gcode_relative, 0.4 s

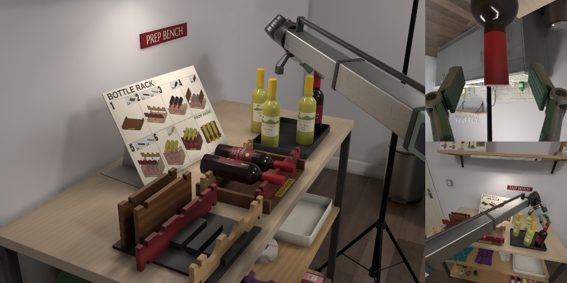R 684 -795 237, -46 -53 -71, 76 -66 0, 73. Camera 244 817 642, 43 -82 -38, -88 -47 0

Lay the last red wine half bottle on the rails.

G91 G1 X-3.3 Y-5.0 Z-63.8 A0.0 B0.1 C-0.6 S73.1
